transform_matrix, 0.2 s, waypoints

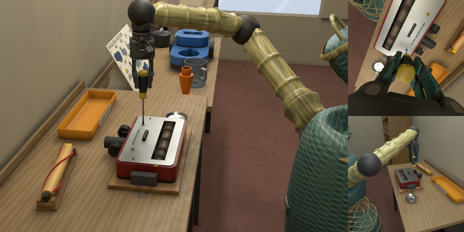R 677 -287 203, -1 0 -100, 98 21 -1, 31. Camera 432 1051 744, 9 -89 -44, -99 -11 2
matrix: -0.211 0.977 -0.006 0.677 0.977 0.212 0.003 -0.287 0.004 -0.005 -1.000 0.203; gripper: 0.031

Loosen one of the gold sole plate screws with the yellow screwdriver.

matrix: -0.619 0.786 0.001 0.678 0.786 0.619 0.004 -0.288 0.003 0.003 -1.000 0.200; gripper: 0.021
